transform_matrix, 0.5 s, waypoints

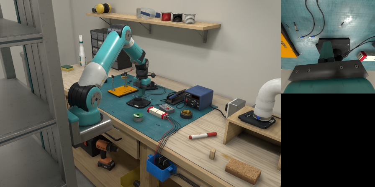R 717 81 951, 0 0 -100, 22 -97 0, 0. Camera -213 -917 1537, 62 68 -39, 73 -68 0
matrix: 0.975 0.224 -0.002 0.717 0.224 -0.975 0.000 0.081 -0.002 0.000 -1.000 0.951; gripper: 0.000

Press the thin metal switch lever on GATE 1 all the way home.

matrix: 0.975 0.224 -0.002 0.717 0.224 -0.975 0.000 0.081 -0.002 0.000 -1.000 0.969; gripper: 0.040
